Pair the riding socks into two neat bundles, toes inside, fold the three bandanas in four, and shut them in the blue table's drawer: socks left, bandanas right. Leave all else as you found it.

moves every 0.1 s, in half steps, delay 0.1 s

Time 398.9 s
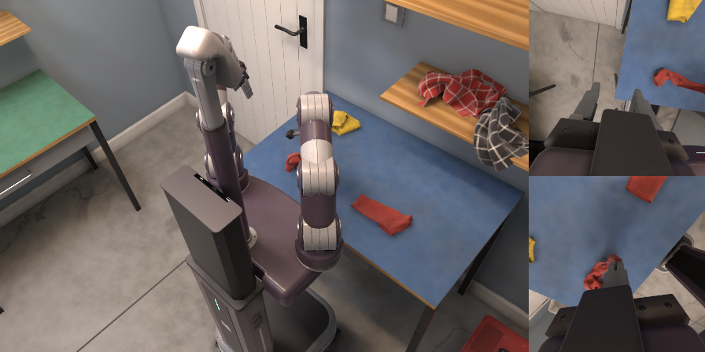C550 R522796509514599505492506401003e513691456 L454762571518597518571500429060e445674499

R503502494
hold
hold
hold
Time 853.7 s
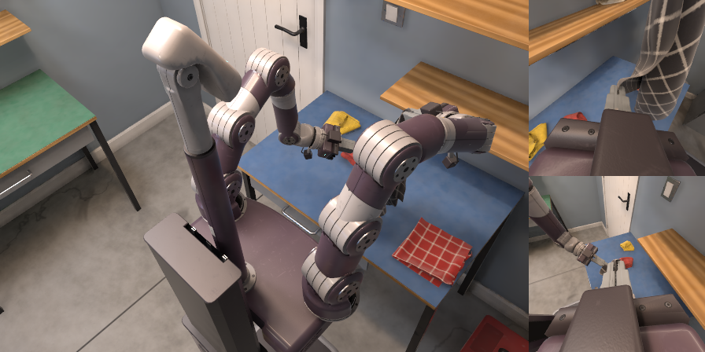C550 R571698455468549581586480546006e538641374 L549754485592540497482534408002e482664471

R508536503499498484500 L469480528524510511500
R510538505498498483500 L469480528521510511500
R510538505495498483500 L470480530518510511500
R511542506492500483500 L474478531513510515500
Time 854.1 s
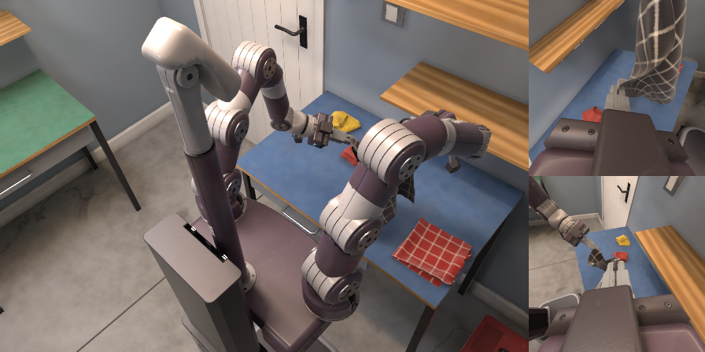C550 R573706456471553580583472548006e539642375 L542750491589546497473545415002e477660470

R512548508490502483500 L477476534508510517500
R515552511490504483500 L478476539506508519500
R518556514490504483500 L484476542508508517500
R521560514491502481500 L487472545508508517500
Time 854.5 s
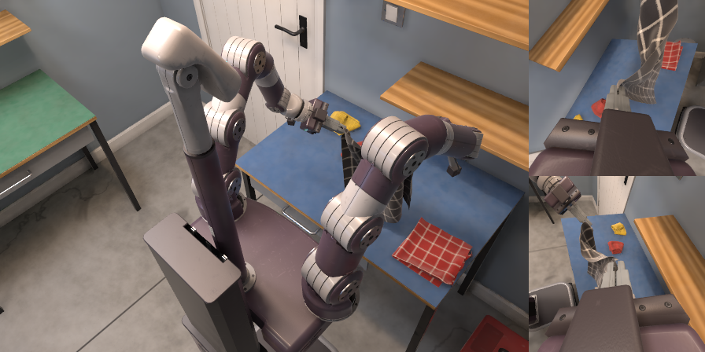C550 R577718459480562576579464550006e542645380 L537745500581559495461547421002e471654468

R521562514491502481500 L488472546506508516500
R519558515491502484500 L491472543506506516500
R518552514492504485500 L492474539505506514500
R514542509492504488500 L494480529504504510500
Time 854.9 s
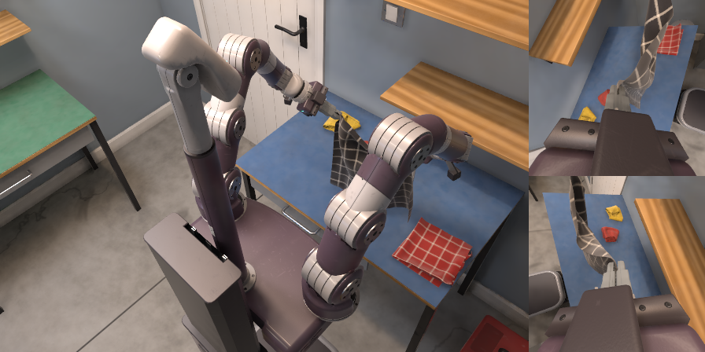C550 R581732463489569571574458552006e547649386 L534739510573568494451545426002e470653469

R510528505495502491500 L495486518504502507500
R504512502 L497492508
hold
hold
